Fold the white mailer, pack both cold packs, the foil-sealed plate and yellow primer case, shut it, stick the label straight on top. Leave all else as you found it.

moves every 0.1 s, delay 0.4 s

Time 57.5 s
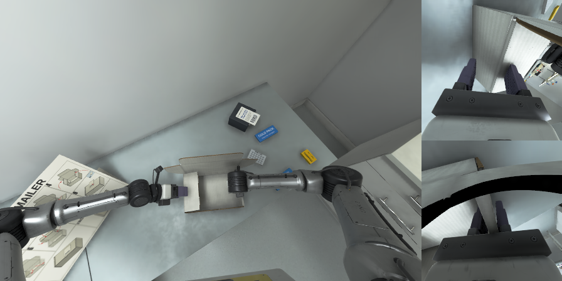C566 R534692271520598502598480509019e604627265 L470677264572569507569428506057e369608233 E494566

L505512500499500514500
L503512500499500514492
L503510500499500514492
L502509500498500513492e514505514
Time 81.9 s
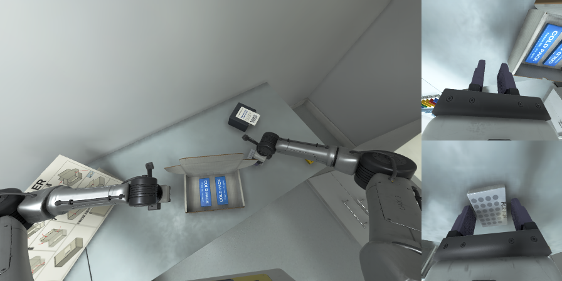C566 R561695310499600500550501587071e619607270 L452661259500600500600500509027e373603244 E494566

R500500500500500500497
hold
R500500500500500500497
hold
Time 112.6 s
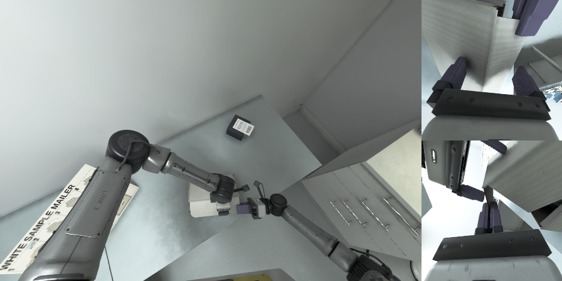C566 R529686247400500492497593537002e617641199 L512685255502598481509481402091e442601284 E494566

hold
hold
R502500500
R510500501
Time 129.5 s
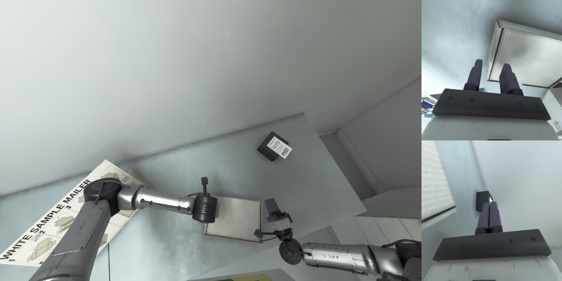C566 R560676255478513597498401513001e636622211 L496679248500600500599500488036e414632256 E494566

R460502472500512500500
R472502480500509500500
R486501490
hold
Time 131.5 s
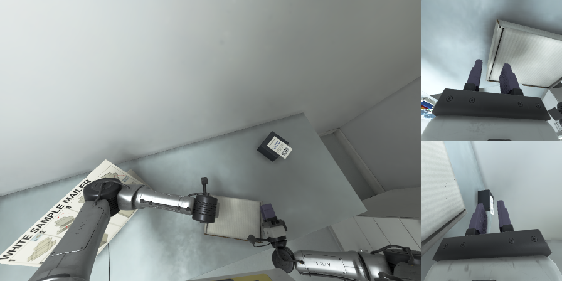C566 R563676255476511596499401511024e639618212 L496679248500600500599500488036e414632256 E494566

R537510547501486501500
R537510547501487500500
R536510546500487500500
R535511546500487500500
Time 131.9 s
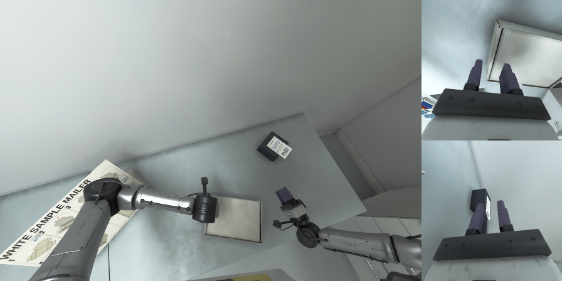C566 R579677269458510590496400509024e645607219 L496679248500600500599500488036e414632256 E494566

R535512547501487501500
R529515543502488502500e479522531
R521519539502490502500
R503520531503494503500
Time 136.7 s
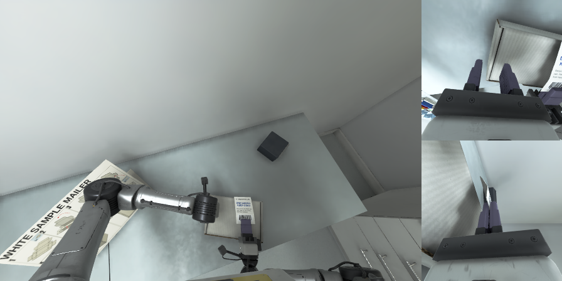C566 R533678236505514599501401514000e608645192 L496679248500600500599500488036e414632256 E494566

hold
R500501500 L502501500
R500506501 L510502500
R501510501500499500500 L520504501
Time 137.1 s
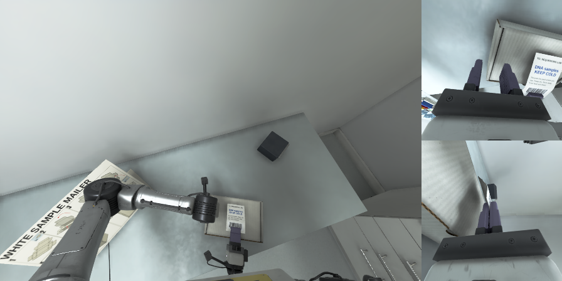C566 R525678230514514598502401514000e597650186 L496679248500600500599500488036e414632256 E494566

R502512501e499502506 L533507501
R501512499 L542510501500501500500
R500511498 L547511501
R499511496 L547510501500501500500e547506502
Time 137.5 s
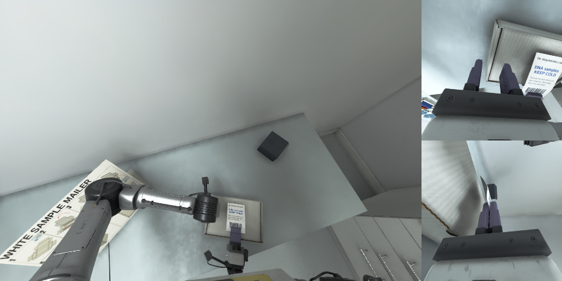C566 R525679231514514598502401514000e597650186 L497679248500600500599500488036e416632257 E494566

R499510496 L542509500e542503501
R500509497 L535509501
R500505499 L521513501
L507518500
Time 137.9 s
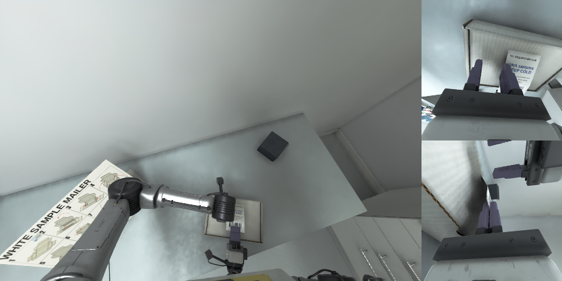C566 R526684230513514598501401514000e596650188 L513683249500600500599500487036e432636257 E494566

R499500500 L500518500
R499500500500500500510 L498513500
R500499500500500500509 L500506500
hold
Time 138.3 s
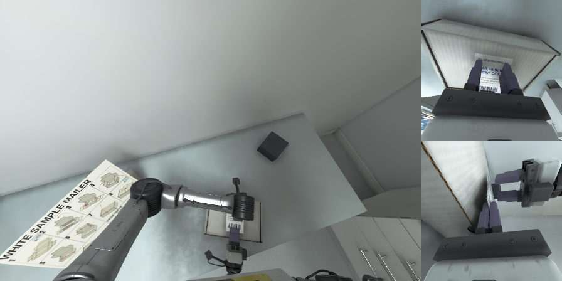C566 R526688229513514598501401514000e595651187 L528688249500600500599500487036e447638257 E494566

L500505500
R500499499
R499498493
R499497486
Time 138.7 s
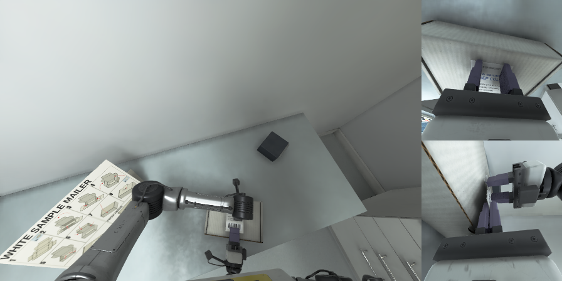C566 R525688229513514598502401514000e595651187 L528692249500600500599500487036e447639255 E494566

R498497480
R499496477 L499504499
R507493471499500501500 L499498494
R517490466498500501531e515484473 L498493487
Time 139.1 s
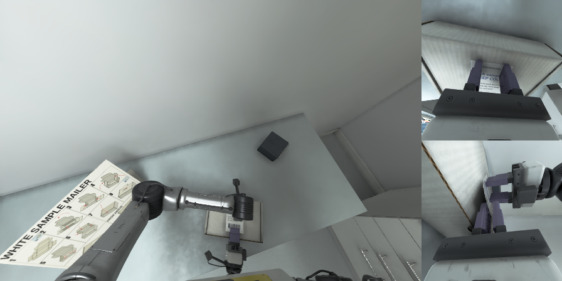C566 R525687228513514598502401514009e595651187 L528692249500600500599500487036e447639255 E494566

R528488464496500500500e524478472 L498493478
R536488467495501500500e531473474 L497498475
R545489480495501501500e538470483 L498505482
R550492492495500501500e543469495 L499509492
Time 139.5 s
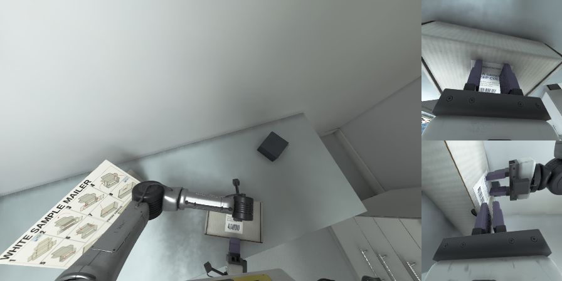C566 R525685219513514598502401514009e595649181 L528692248500600500599500487036e447640255 E494566

R553493499494500500500e545470508 L500508498
R551493500494500500500 L500505500
R543494499495500501500
R533496499496500501500 L500504499
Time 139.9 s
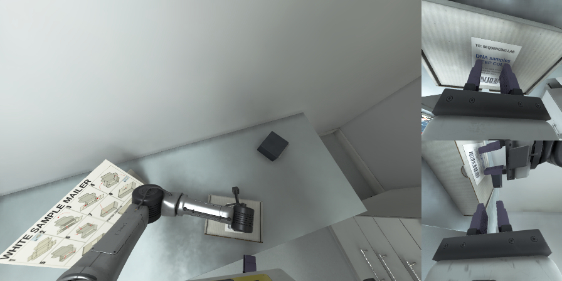C566 R540680206514521597503402521025e608638171 L527691239500600500599500487036e446642252 E494566

R522497501495501501500 L499498494
R517497502494501501500 L498493486
R518497503491500501500 L497494478e500503495
R524497504488500501500 L496501475e500504493
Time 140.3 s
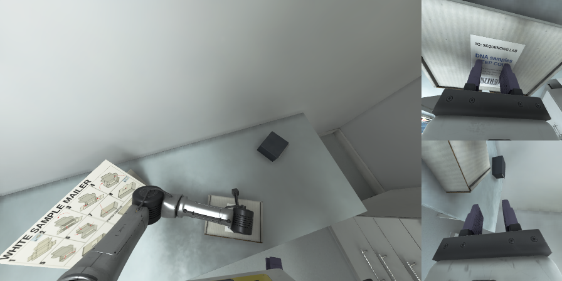C566 R560677205513529595504404529040e625625175 L527692239500600500599500487036e446642251 E494566

R527496505487500501500 L498507483
R526496504487500502500 L499510493
R520497503490500502500 L500507499
R515498502493500501500 L500503500
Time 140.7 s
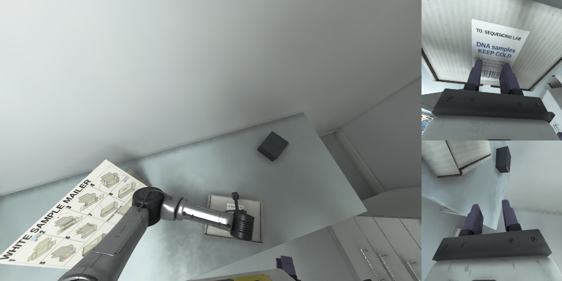C566 R569676206513539591506408538040e633618179 L526690233500600500599500487036e446643250 E494566

R508499501496500500500 L499494500
L496483501499501500514
L482477502
R499500500 L466479504500500500500
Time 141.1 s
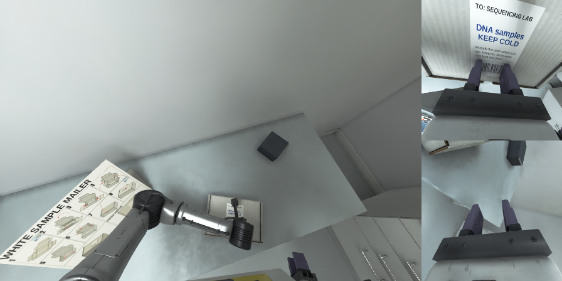C566 R580675207511554583508416554040e642608187 L525693229500600500599500487036e446645248 E494566

L455484505e458491508
L451487505e453488507
L450489505e450486503
L450489505e449484500
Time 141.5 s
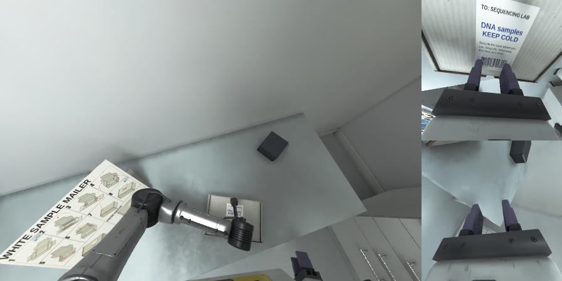C566 R582674208511557581508418557040e644605188 L522687229500600500599500486036e443644250 E494566

L450490505e449481498
L452490504e450480495
L460492504e458481494
L471494502
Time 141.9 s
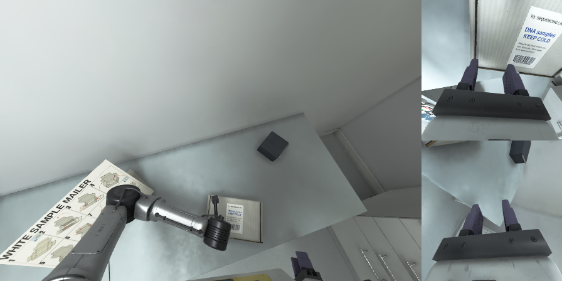C566 R582674208511557581508418557040e644605188 L503681231501600500599499486050e423639252 E494566

L485497501
L495499500
hold
hold
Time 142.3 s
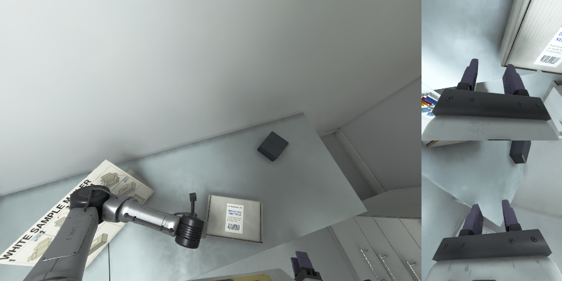C566 R581674208511557581508418557040e644605188 L483676233501600500599499486050e403631250 E494566

hold
hold
hold
hold
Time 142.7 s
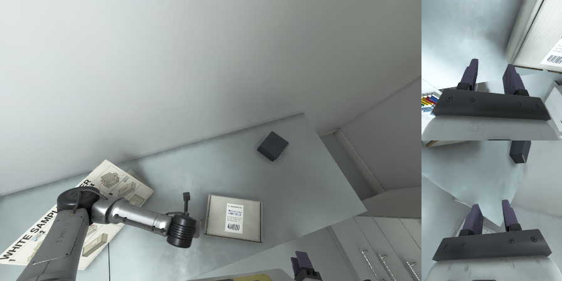C566 R582674208511557581508418557040e644606188 L479676233500600500599500486050e399629249 E494566

hold
hold
hold
hold
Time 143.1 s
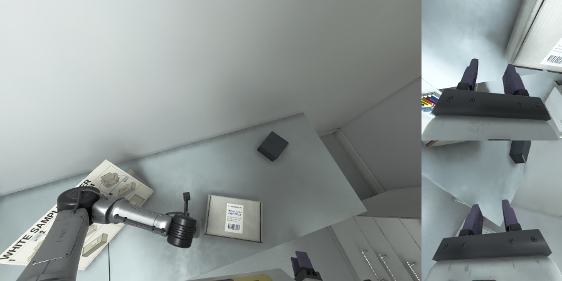C566 R582674208511557581508418557040e644606188 L479676233500600500599500486050e399629249 E494566

hold
hold
hold
hold
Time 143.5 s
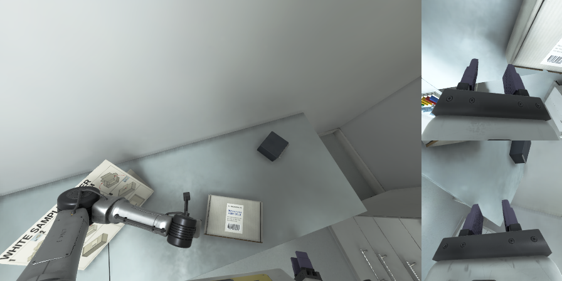C566 R582674208511557581508418557040e644606188 L479676233500600500599500486050e399629249 E494566

done
